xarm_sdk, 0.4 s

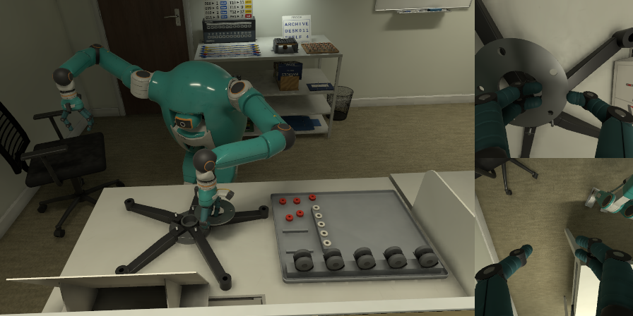R 284 -472 193, 1 0 -100, -35 94 0, 67, tips 0 -43 145, 12 41 147, -12 42 147. L 579 270 100, 6 1 -100, 100 8 6, 33, tips 0 26 129, 12 -24 131, -12 -24 131. Base. Camera 1268 613 872, -78 -27 -56, -31 95 -3
right.set_servo_cartesian([284.4, -471.8, 192.6, -179.8, 0.3, -159.6])
right.set_gripper_position(452)
right.move_thumb(0.0, -42.7, 145.4)
right.move_index(11.5, 41.4, 146.9)
right.move_middle(-11.5, 41.5, 146.6)
left.set_servo_cartesian([579.3, 270.0, 100.4, 176.4, -0.4, 94.4])
left.set_gripper_position(224)
left.move_thumb(0.0, 26.1, 129.3)
left.move_index(11.5, -24.0, 131.3)
left.move_middle(-11.5, -24.4, 131.2)
base.move(0.0, 0.0, 0.0)

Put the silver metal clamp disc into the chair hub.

right.set_servo_cartesian([284.0, -471.7, 192.6, -179.8, 0.3, -159.6])
right.set_gripper_position(453)
right.move_thumb(0.0, -43.1, 145.4)
right.move_index(11.5, 41.7, 146.9)
right.move_middle(-11.5, 42.0, 146.5)
left.set_servo_cartesian([589.6, 188.0, 91.6, 175.3, -0.1, 101.0])
left.set_gripper_position(122)
left.move_thumb(0.0, 23.8, 129.0)
left.move_index(11.5, -20.5, 129.6)
left.move_middle(-11.5, -20.9, 129.5)
base.move(-0.2, -0.1, 0.0)
